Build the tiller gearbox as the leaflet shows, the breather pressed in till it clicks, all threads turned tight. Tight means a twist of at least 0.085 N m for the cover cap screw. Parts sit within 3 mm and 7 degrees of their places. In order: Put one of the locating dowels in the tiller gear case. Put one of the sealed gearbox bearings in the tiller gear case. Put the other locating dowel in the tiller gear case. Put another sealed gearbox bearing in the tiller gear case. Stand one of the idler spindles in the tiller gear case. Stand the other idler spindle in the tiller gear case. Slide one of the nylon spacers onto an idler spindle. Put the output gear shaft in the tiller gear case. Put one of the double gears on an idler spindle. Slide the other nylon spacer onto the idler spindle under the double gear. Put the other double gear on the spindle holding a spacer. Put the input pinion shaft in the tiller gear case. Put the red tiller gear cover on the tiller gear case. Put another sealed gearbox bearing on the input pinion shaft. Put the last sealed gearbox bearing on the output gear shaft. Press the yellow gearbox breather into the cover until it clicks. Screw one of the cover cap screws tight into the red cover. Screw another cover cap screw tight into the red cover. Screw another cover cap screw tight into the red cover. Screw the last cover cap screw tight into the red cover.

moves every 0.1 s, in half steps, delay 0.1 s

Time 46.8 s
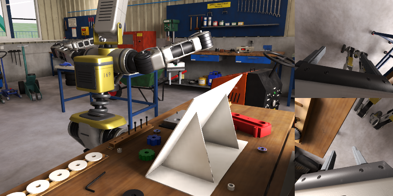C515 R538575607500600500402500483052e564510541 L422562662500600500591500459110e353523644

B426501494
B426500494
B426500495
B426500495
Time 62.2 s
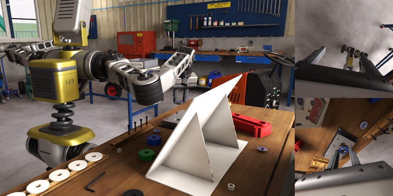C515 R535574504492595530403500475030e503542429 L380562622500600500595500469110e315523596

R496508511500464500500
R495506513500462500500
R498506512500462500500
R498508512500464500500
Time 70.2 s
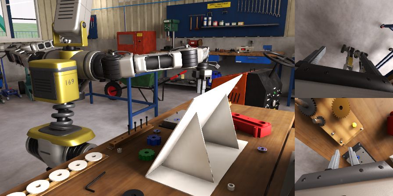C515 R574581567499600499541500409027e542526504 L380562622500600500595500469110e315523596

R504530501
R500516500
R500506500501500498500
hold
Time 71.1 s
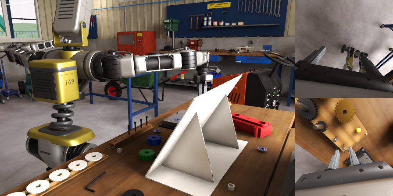C515 R574586568500600500541500409027e542528504 L380562622500600500595500469110e315523596

R501540498
R501538498
R500526500
R500512500
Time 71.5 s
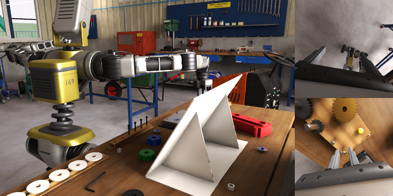C515 R574594568500600500541500409027e542531504 L380562622500600500595500469110e315523596

R500504500
hold
R500500500500500500472
hold
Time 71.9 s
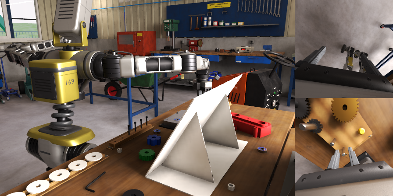C515 R574595568500600500541500409027e542531504 L380562622500600500595500469110e315523596

hold
hold
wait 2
R500478500
R499454497e501476498
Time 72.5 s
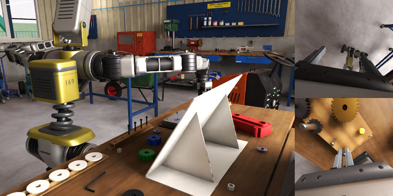C515 R574595568500600500542500409009e542531504 L380562622500600500595500469110e315523596

R491436490
R481434476
R465450454
R447470434499500502500
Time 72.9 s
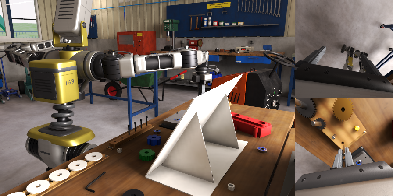C515 R571582564501600500541500409009e542526496 L380562622500600500595500469110e315523596

R438484425
R434490422
R435494420
R435494420
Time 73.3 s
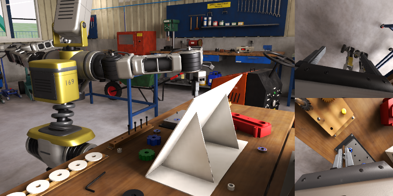C515 R558578548501600500542500409009e540528476 L380562622500600500595500469110e315523596

R437492420
R438496423
R447516434
R458538451
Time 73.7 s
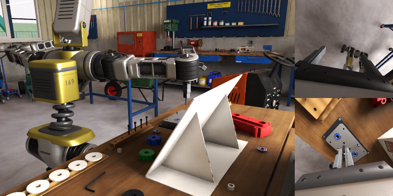C515 R545577532501600500542500409009e534533459 L380562622500600500595500469110e315523596

R478544473
R491536490
R499522497
R500512500
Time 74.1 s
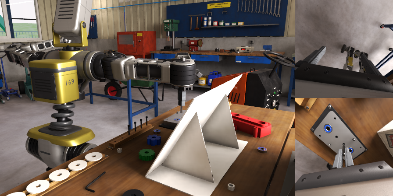C515 R541586527500600500542500409009e531534455 L380562622500600500595500469110e315523596

hold
hold
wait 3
R500506500
R500512500
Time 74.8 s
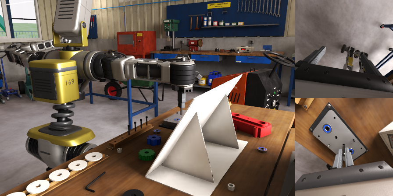C515 R541587527500600500541500409009e531534455 L380562622500600500595500469110e315523596

R500514500
R500510500
R500508500502506501500
R500508500502512501500
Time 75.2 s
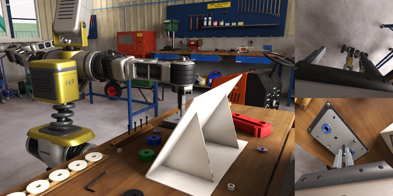C515 R541589527500600500541500409009e531534455 L380562622500600500595500469110e315523596

R500506500500522500500
R500504500500530500500
R500506500500532500500
R500508500500530500500
